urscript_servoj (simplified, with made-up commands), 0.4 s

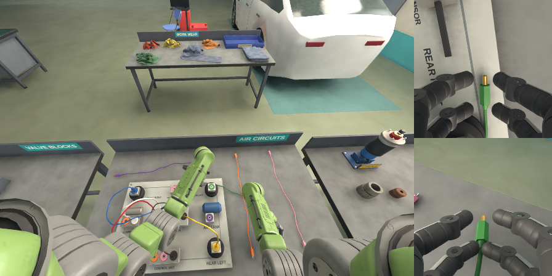R joints -1 -40 69 36 31 -145 -63, 180 -301 70, -68 -43 -60, -54 84 0, 19, tips 19 -17 147, 18 18 147, -18 6 144, -18 -12 147. L joints -24 3 21 72 34 -122 -120, 462 66 74, 1 15 -99, 100 -9 -1, 19, tips 18 17 147, 18 -17 147, -18 -18 146, -18 18 147. Torso joints 834. Base. Camera 108 2 895, 63 2 -78, 3 -100 0
right: servoj([-0.0162, -0.6952, 1.2121, 0.6198, 0.5477, -2.5347, -1.0966])
right: rq_move(217)
right: set_thumb([0.019, -0.017, 0.147])
right: set_index([0.018, 0.018, 0.147])
right: set_middle([-0.018, 0.006, 0.144])
right: set_ring([-0.018, -0.012, 0.147])
left: servoj([-0.4197, 0.0486, 0.3581, 1.2529, 0.5855, -2.1222, -2.0973])
left: rq_move(217)
left: set_thumb([0.018, 0.017, 0.147])
left: set_index([0.018, -0.017, 0.147])
left: set_middle([-0.018, -0.018, 0.146])
left: set_ring([-0.018, 0.018, 0.147])
set_torso([0.834])
set_base([0.000, 0.000, 0.0000])

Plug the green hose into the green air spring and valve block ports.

right: servoj([-0.0300, -0.7231, 1.2062, 0.6782, 0.5042, -2.5104, -1.1564])
right: set_middle([-0.018, -0.010, 0.135])
right: set_ring([-0.018, 0.001, 0.142])
left: servoj([-0.4208, 0.0524, 0.3403, 1.2456, 0.5579, -2.0799, -2.1167])
left: set_index([0.018, -0.018, 0.147])
left: set_middle([-0.018, -0.018, 0.147])
set_base([0.000, 0.000, 0.0001])
